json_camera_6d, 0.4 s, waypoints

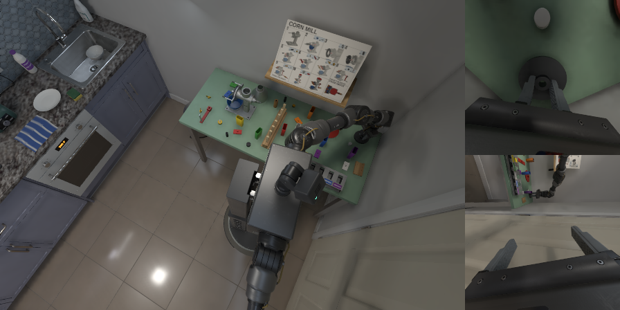R 401 598 876, 50 -69 52, -9 -64 -76, 110. L 867 -127 1599, 5 39 92, -28 -88 38, 30. Base. Camera 1489, -5 -38 -92
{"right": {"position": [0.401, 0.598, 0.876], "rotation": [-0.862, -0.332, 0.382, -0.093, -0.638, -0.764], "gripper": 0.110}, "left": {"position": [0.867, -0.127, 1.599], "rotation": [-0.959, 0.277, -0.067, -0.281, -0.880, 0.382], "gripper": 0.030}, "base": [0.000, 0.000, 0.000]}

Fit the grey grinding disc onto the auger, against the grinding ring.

{"right": {"position": [0.401, 0.598, 0.876], "rotation": [-0.862, -0.332, 0.382, -0.093, -0.638, -0.765], "gripper": 0.110}, "left": {"position": [0.865, -0.134, 1.581], "rotation": [-0.959, 0.276, -0.068, -0.281, -0.880, 0.383], "gripper": 0.000}, "base": [0.000, 0.000, 0.000]}
